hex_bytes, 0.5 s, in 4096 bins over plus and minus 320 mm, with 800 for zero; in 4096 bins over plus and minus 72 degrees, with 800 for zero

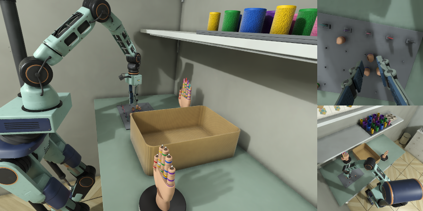R -141 451 1114, 0 100 -1, -72 1 69, 32. Base. Camera 531, 2 39 92, 100 -6 0

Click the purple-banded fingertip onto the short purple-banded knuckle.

7FF80482F80680B802C52800800800
